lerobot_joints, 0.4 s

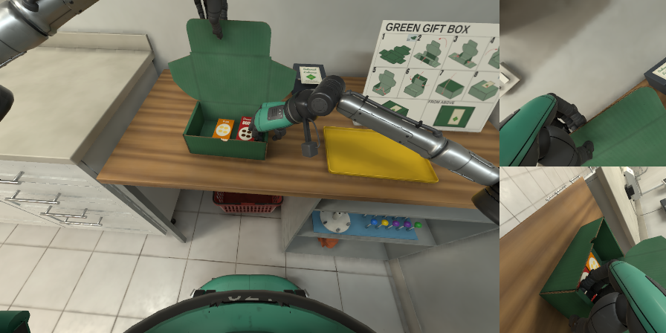R joints 60 43 -64 106 65 -55 -33, 515 -52 69, 36 -6 -93, 15 99 -1, 27, tips 15 26 125, 21 68 125, 4 68 125, -12 68 122, -27 70 109. L joints 94 31 -71 88 49 -73 49, 653 70 287, 24 -3 -97, -96 11 -25, 13, tips 16 -36 122, 21 -61 124, 4 -65 125, -12 -65 122, -28 -68 109. Torso joints 257. Base. Head 0 49. Camera 125 0 479, 57 0 -82, 0 -100 0
{"right_j1.pos": 60.3, "right_j2.pos": 43.1, "right_j3.pos": -63.9, "right_j4.pos": 106.4, "right_j5.pos": 64.7, "right_j6.pos": -55.1, "right_j7.pos": -32.8, "right_grip.pos": 28, "right_thumb_x.pos": 14.7, "right_thumb_y.pos": 25.9, "right_thumb_z.pos": 124.7, "right_index_x.pos": 21.2, "right_index_y.pos": 67.6, "right_index_z.pos": 125.4, "right_middle_x.pos": 4.0, "right_middle_y.pos": 67.9, "right_middle_z.pos": 125.0, "right_ring_x.pos": -12.4, "right_ring_y.pos": 68.1, "right_ring_z.pos": 121.7, "right_little_x.pos": -27.3, "right_little_y.pos": 70.4, "right_little_z.pos": 109.0, "left_j1.pos": 93.8, "left_j2.pos": 30.8, "left_j3.pos": -71.1, "left_j4.pos": 87.8, "left_j5.pos": 48.7, "left_j6.pos": -72.7, "left_j7.pos": 49.5, "left_grip.pos": 13, "left_thumb_x.pos": 15.7, "left_thumb_y.pos": -35.7, "left_thumb_z.pos": 122.1, "left_index_x.pos": 20.9, "left_index_y.pos": -61.3, "left_index_z.pos": 124.0, "left_middle_x.pos": 4.4, "left_middle_y.pos": -65.2, "left_middle_z.pos": 124.5, "left_ring_x.pos": -12.3, "left_ring_y.pos": -65.3, "left_ring_z.pos": 121.7, "left_little_x.pos": -27.6, "left_little_y.pos": -67.5, "left_little_z.pos": 109.4, "t1.pos": 257.0, "forward.pos": 0.0, "left.pos": 0.0, "turn_left.pos": 0.0, "pan.pos": -0.1, "tilt.pos": 48.7}

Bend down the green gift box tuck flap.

{"right_j1.pos": 59.9, "right_j2.pos": 43.1, "right_j3.pos": -64.1, "right_j4.pos": 106.3, "right_j5.pos": 64.4, "right_j6.pos": -54.6, "right_j7.pos": -32.9, "right_grip.pos": 21, "right_thumb_x.pos": 14.7, "right_thumb_y.pos": 30.9, "right_thumb_z.pos": 124.7, "right_index_x.pos": 21.2, "right_index_y.pos": 63.6, "right_index_z.pos": 125.4, "right_middle_x.pos": 4.0, "right_middle_y.pos": 64.4, "right_middle_z.pos": 125.0, "right_ring_x.pos": -12.4, "right_ring_y.pos": 64.1, "right_ring_z.pos": 121.7, "right_little_x.pos": -27.3, "right_little_y.pos": 66.9, "right_little_z.pos": 109.0, "left_j1.pos": 93.3, "left_j2.pos": 30.9, "left_j3.pos": -71.3, "left_j4.pos": 88.0, "left_j5.pos": 48.3, "left_j6.pos": -72.4, "left_j7.pos": 49.7, "left_grip.pos": 16, "left_thumb_x.pos": 15.3, "left_thumb_y.pos": -32.5, "left_thumb_z.pos": 123.8, "left_index_x.pos": 20.9, "left_index_y.pos": -60.8, "left_index_z.pos": 125.2, "left_middle_x.pos": 4.0, "left_middle_y.pos": -61.8, "left_middle_z.pos": 125.5, "left_ring_x.pos": -12.2, "left_ring_y.pos": -61.3, "left_ring_z.pos": 121.7, "left_little_x.pos": -27.6, "left_little_y.pos": -63.5, "left_little_z.pos": 109.4, "t1.pos": 257.0, "forward.pos": 0.0, "left.pos": 0.0, "turn_left.pos": 0.0, "pan.pos": -0.1, "tilt.pos": 48.7}
